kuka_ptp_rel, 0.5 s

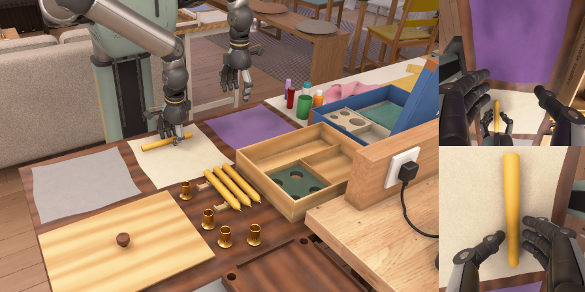R joints 111 9 -128 110 -50 18 8, 406 -42 821, -17 -1 -98, -98 1 17, 26, tips 0 -19 144, 23 25 147, 0 24 146, -23 24 147. L joints 122 37 -116 120 -72 18 -14, 460 175 955, 0 -1 -100, 100 -5 0, 70, tips 0 45 145, 23 -42 147, 0 -42 147, -23 -42 147. Torso joints 676. Base. Camera 1393 -515 1505, -70 46 -55, 55 83 0

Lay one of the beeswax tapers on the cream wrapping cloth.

R: GRIP(33.3)
R: SET_thumb({thumb_x 0.0, thumb_y -4.3, thumb_z 0.7})
R: SET_index({index_x 0.0, index_y -1.4, index_z 0.0})
R: SET_middle({middle_x 0.0, middle_y -2.2, middle_z 0.0})
R: SET_ring({ring_x 0.0, ring_y -2.2, ring_z 0.0})
L: PTP_REL {A1 -0.01, A2 -0.02, A3 -0.01, A4 -0.05, A5 0.00, A6 0.01, A7 -0.03}
